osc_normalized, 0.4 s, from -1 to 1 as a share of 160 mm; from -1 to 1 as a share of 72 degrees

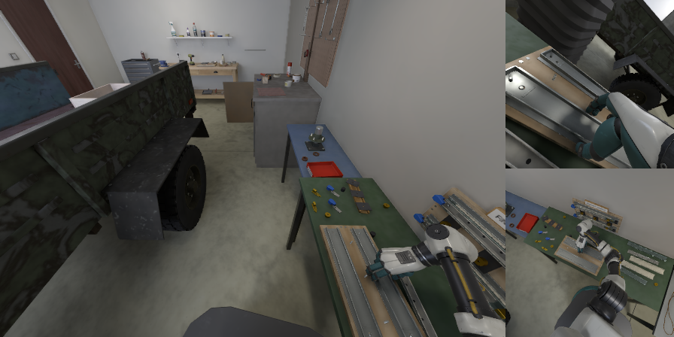R 374 -390 33, -1 0 -100, -16 99 0, 61, tips 15 9 124, 24 84 126, 6 87 125, -10 41 64, -21 39 59. Base. Camera 75 12 698, 75 16 -64, 20 -98 0

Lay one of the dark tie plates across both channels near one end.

[-0.004, -0.001, 0.140, 0.000, 0.000, 0.000, -0.26, 0.000, 0.000, 0.000, 0.000, 0.000, 0.000, -0.001, -0.011, -0.003, 0.000, 0.000, 0.009, 0.000, 0.000, 0.000, 0.000, 0.000, 0.000]
